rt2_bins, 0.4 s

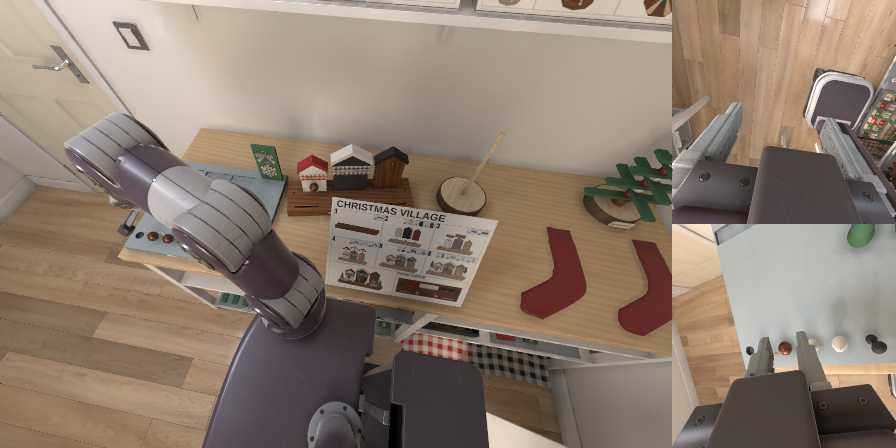R 515 -421 184, 30 -37 -88, -94 2 -33, 30. L 301 454 208, 0 0 -100, 0 -100 0, 94. Base. Head -80 59. Camera -46 -66 831, 9 -51 -86, -98 -17 0

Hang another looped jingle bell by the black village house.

0 180 159 87 111 109 122 175 128 128 128 128 128 128 0 128 128 128 128 128
